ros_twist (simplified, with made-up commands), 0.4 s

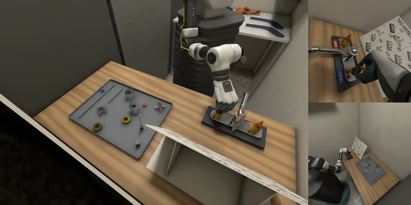R 521 -274 96, 0 0 -100, 100 -7 0, 5, tips 15 32 124, 16 60 125, 7 45 62, -10 43 56, -22 42 51. Base. Camera 771 -666 589, -61 20 -76, 36 93 -4

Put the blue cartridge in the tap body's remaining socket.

twist: {linear: {x: 0.000, y: 0.000, z: -0.021}, angular: {x: 0.00, y: 0.00, z: 0.00}}
gripper: {position: 0.000}
thumb: {thumb_x: 0.000, thumb_y: 0.000, thumb_z: 0.000}
index: {index_x: 0.000, index_y: 0.000, index_z: 0.000}
middle: {middle_x: 0.000, middle_y: 0.000, middle_z: 0.000}
ring: {ring_x: 0.000, ring_y: 0.000, ring_z: 0.000}
little: {little_x: 0.000, little_y: 0.000, little_z: 0.000}
cmd_vel: {linear: {x: 0.000, y: 0.000}, angular: {z: 0.000}}
